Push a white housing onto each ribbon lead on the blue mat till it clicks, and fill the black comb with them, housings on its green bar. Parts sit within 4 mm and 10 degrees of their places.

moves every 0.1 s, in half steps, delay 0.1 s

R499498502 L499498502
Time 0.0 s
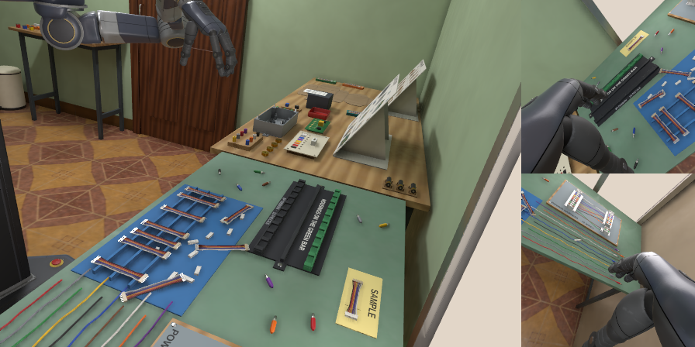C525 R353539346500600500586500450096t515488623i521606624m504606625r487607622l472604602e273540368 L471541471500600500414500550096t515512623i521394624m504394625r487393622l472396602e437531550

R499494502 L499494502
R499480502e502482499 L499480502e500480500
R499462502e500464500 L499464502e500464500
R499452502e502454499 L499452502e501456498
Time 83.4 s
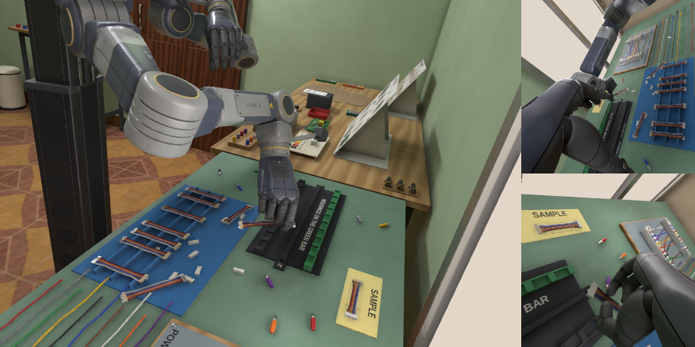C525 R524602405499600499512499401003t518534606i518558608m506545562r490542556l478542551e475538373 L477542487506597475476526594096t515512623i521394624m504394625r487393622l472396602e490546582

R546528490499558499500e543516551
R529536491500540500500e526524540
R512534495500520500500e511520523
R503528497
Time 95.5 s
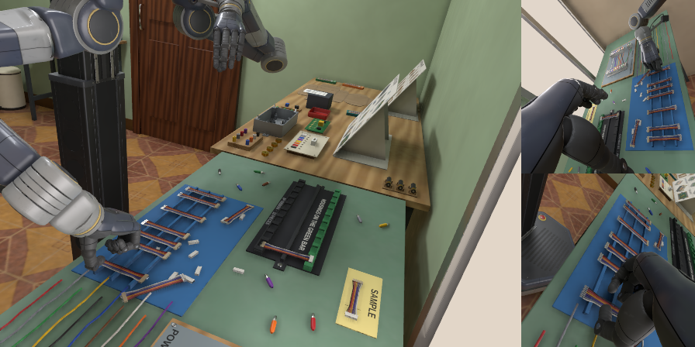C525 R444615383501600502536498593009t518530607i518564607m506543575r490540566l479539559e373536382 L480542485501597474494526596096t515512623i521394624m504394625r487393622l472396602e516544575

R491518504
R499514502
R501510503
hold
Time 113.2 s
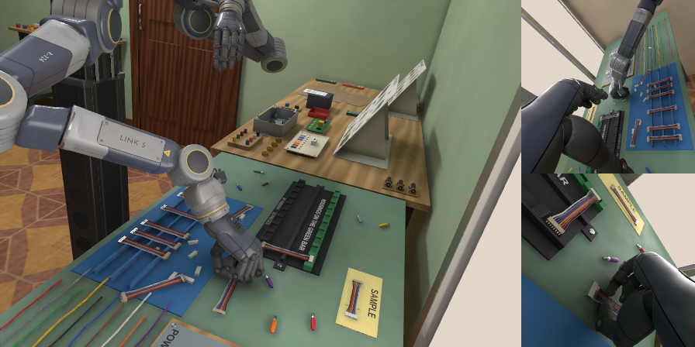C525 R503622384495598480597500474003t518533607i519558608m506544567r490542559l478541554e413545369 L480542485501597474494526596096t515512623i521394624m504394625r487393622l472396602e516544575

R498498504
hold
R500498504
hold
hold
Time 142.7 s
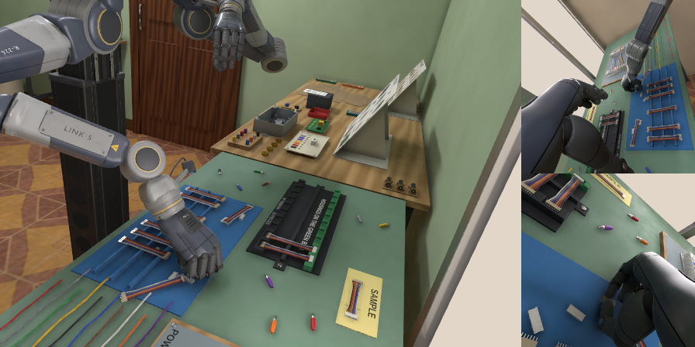C525 R485622387501600499590498457000t517535606i519554607m507543572r490540564l479539558e391542373 L480542485501597474494526596096t515512623i521394624m504394625r487393622l472396602e516544575

R499496502m500500497l500501498
R499492502t500502499i500497499r500501498
R499488502
R499482502
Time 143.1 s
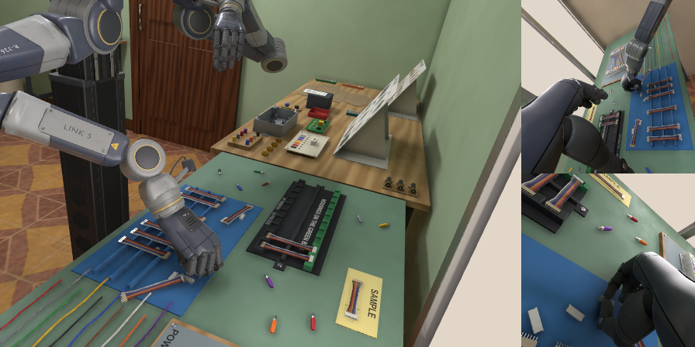C525 R485621387501600499590499457000t518536606i519554608m507544569r490541561l479540556e391541373 L480542485501597474494526596096t515512623i521394624m504394625r487393622l472396602e516544575

R497486501
R497494501
R499498502
hold
R499498502m500500499l500500499
R499492502t501504498i501496497m500501498r500500498l500501498
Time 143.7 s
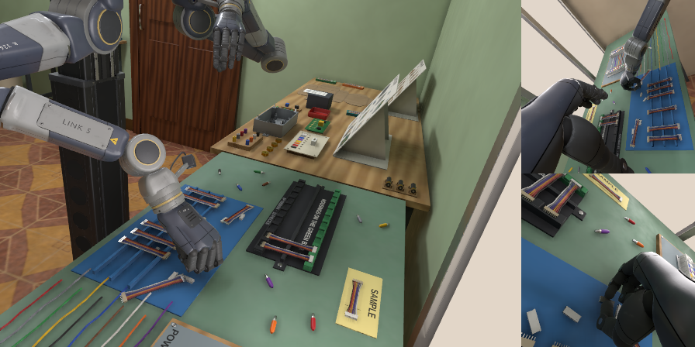C525 R485619387501600499590498457000t517535606i519554608m507543569r490541561l479540556e391540373 L480542485501597474494526596096t515512623i521394624m504394625r487393622l472396602e516544575

R499482502500502500500m500500497r500500497
R504470502500514500500t501505498i501495497m500500497l501501498
R512460504500530500500m500500497r500501498l500501498e518516496
R521470507500548500500r499501498l500501498e544548499
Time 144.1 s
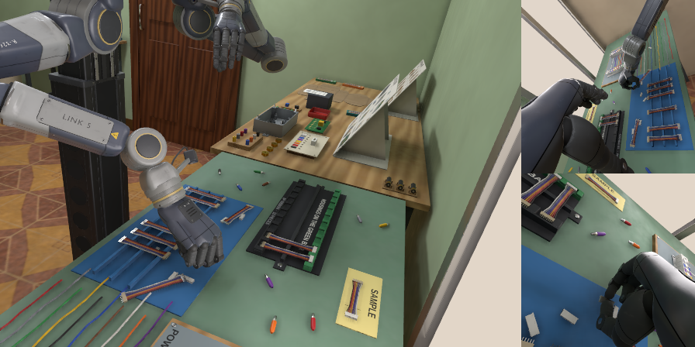C525 R486614387501600499587499450000t518535606i519553608m507544565r490541558l479541553e393540372 L480542485501597474494526596096t515512623i521394624m504394625r487393622l472396602e516544575

R530488507500564500500m500501498e570582505
R535498507500576500500e596596515
R535500507497580501500e613588522
R535500507497582501500e621576533
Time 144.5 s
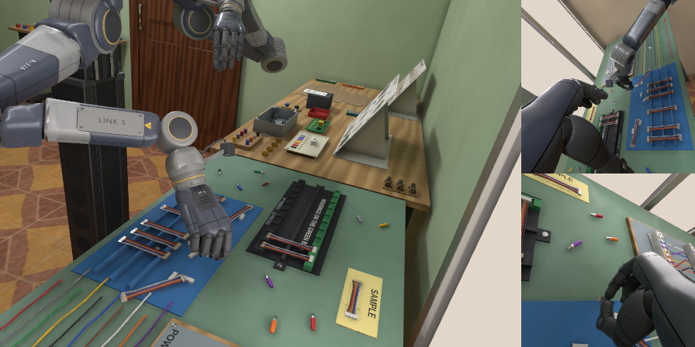C525 R491611388501600499559499419000t518535607i519553608m507545563r490542557l478542552e405554374 L480542485501597474494526596096t515512623i521394624m504394625r487393622l472396602e516544575

R536500508500584500500t500506497r500501499l500500499e619564541
R534510509500582500500e611550548
R529522509499576502500e596538549
R523532508499560502500e574528544
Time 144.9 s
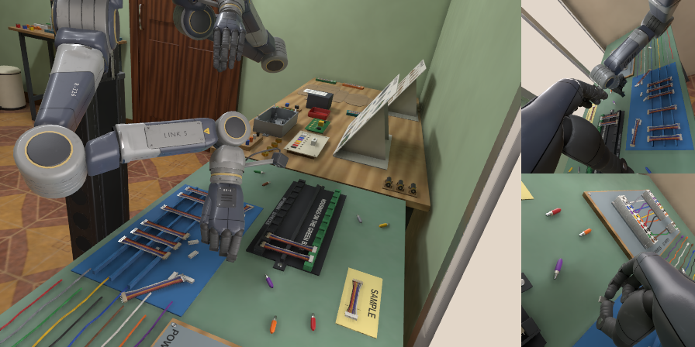C525 R500612390501600499500499400000t518535607i519553608m507545563r490543556l478542551e430568382 L480542485501597474494526596096t515512623i521394624m504394625r487393622l472396602e516544575

R517536507500544500500e549520535
R510530503498526499500
R502520501
R498516499
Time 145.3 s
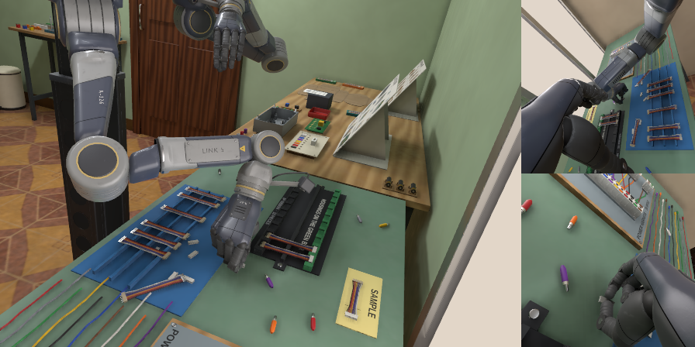C525 R504620391499600498465498406000t518535607i519553608m507545563r490543556l478542551e441573390 L480542485501597474494526596096t515512623i521394624m504394625r487393622l472396602e516544575

R498516499
hold
R499502502
hold
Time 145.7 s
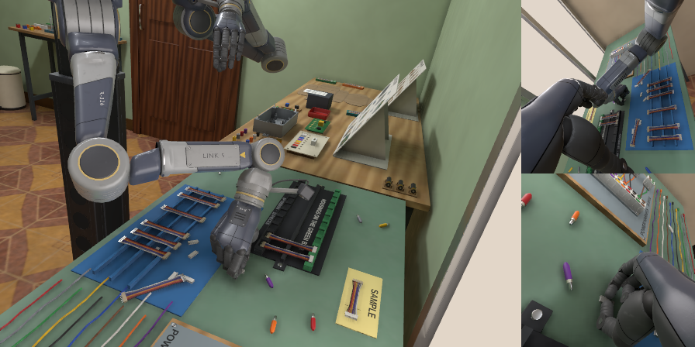C525 R504622391499600498465498406000t518536606i519554608m507545563r490543556l478542551e441574391 L480542485501597474494526596096t515512623i521394624m504394625r487393622l472396602e516544575

hold
Rt500504498i501496498
Rt500502499i500498499
Rt500499500i500501500
Rt500498500i500502500
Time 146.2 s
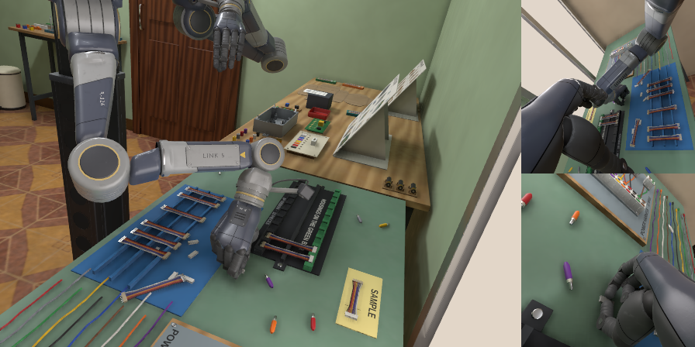C525 R504622391500600498465498406000t517535606i519554608m507545563r490543556l478542551e441574391 L480542485501597474494526596096t515512623i521394624m504394625r487393622l472396602e516544575

Rt500496500i500503500
Rt500495501i499504500
R498498499t500495501i499508500m500499504r500499504l501499503
Rt500498500m500498507l500499503
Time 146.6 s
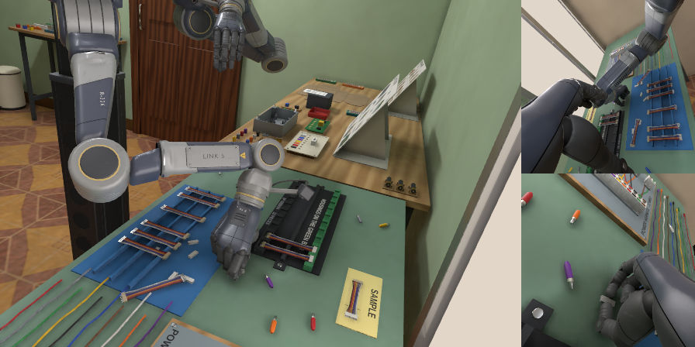C525 R504622391499600498465498406004t517532606i519557608m507545563r490543556l478542551e441574391 L480542485501597474494526596096t515512623i521394624m504394625r487393622l472396602e516544575

Rm500498507r500498507l501498506
Rm500500506l500499503
Rm499501504r500501503l500500503
Rr500500502l500500502
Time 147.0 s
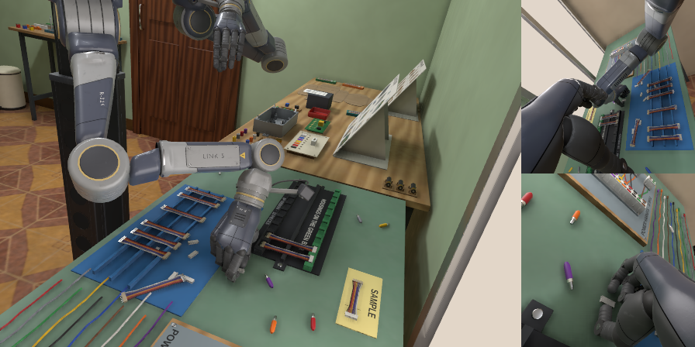C525 R504622391499600498465498406008t517530606i518563608m507543571r490541563l478540556e441574391 L480542485501597474494526596096t515512623i521394624m504394625r487393622l472396602e516544575

R499496502m500500502r500500502
R499488502
R497478501l501500501
R498478499r500499501e506486489
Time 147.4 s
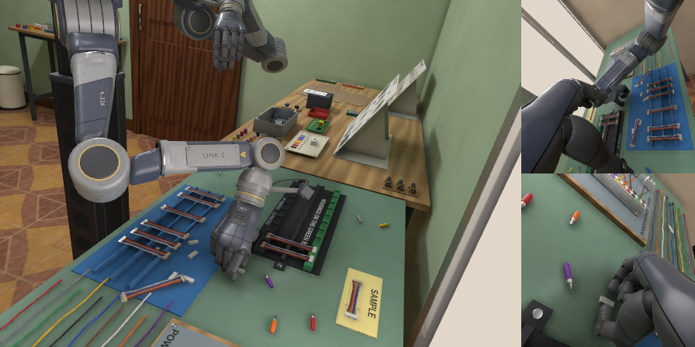C525 R504621391499600498465498406009t517530606i518564608m506543574r490541565l478540558e441574390 L480542485501597474494526596096t515512623i521394624m504394625r487393622l472396602e516544575

R498482499e507480483
R487472495500492500500l500499501e494474472
R472460489500480500500e471470462
R450462478500462500500e431470454
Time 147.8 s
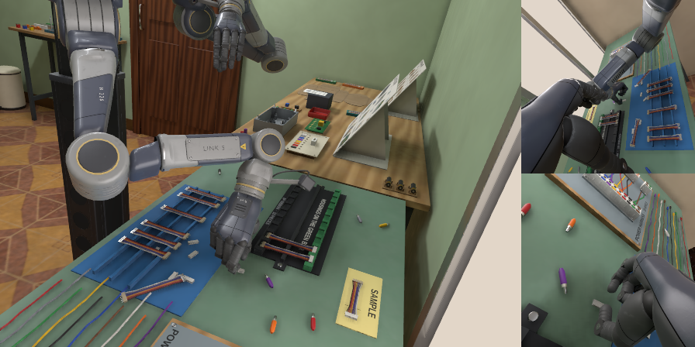C525 R503616390500600498468498405009t517530606i518564608m506543574r490540566l479539559e441570387 L480542485501597474494526596096t515512623i521394624m504394625r487393622l472396602e516544575

R434474471502448501500e394468452
R424486468500442500500e372460459
R423494470500440500500e360448469
R423498470500440500500e354432481
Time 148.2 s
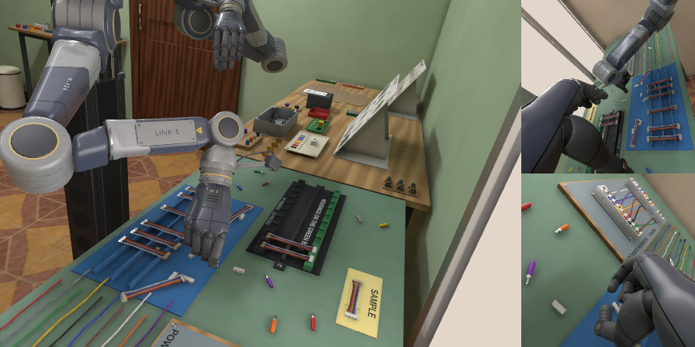C525 R490610384500600498503498400009t517530606i518564608m506543574r490540566l478539560e420562377 L480542485501597474494526596096t515512623i521394624m504394625r487393622l472396602e516544575

R424502468500442500500e352418496
R436516475500452500500
R454530484500466500500
R477524492502482501500
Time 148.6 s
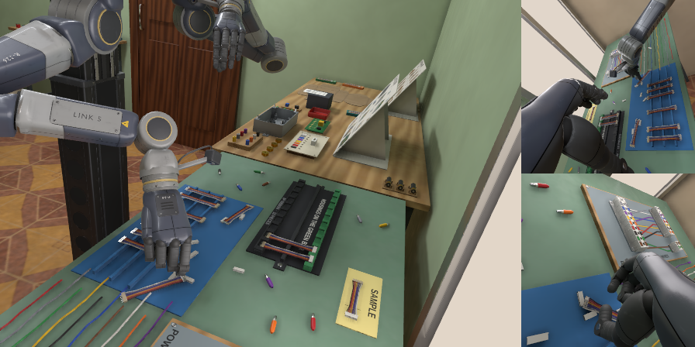C525 R474612378501600498544498410009t517530606i518564608m506543574r490540566l478539560e390546375 L479542485501597474494526596096t515512623i521394624m504394625r487393622l472396602e516544575

hold
R500500500501500498500
R499498502
hold
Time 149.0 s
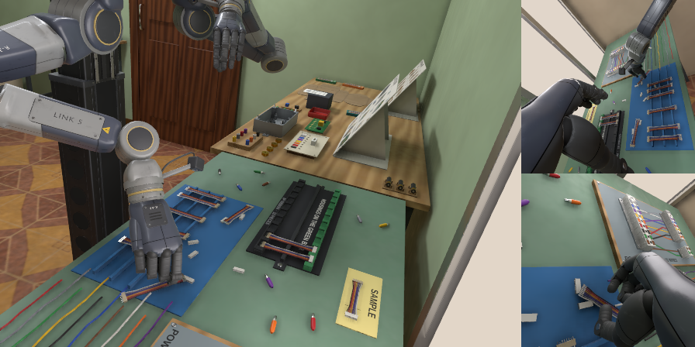C525 R472615377501600499551498414009t517530606i518564608m506543574r490540566l478539560e385544377 L480542485501597474494526596096t515512623i521394624m504394625r487393622l472396602e516544575

hold
hold
R510512503512502504500
R520522504521502507500
